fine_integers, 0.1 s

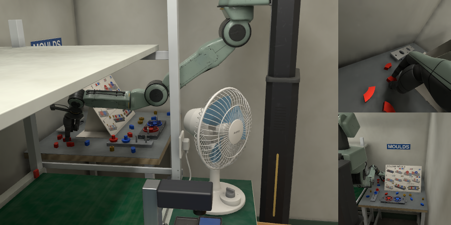R 841 150 824, 20 8 -98, 56 -83 4, 4, tips 20 40 149, 21 73 151, 8 53 90, -13 49 80. Base. Camera -149 1437 1371, 33 -90 -27, -94 -33 -3
84067,14980,82400,-29669,-9082,-3389,377,1952,3985,14906,2148,7272,15050,807,5272,8990,-1338,4851,7986,0,0,0

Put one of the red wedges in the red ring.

84043,14975,82412,-29669,-9083,-3383,0,2002,4674,14649,2191,6624,14790,807,5222,8690,-1338,4851,7686,-4,0,0
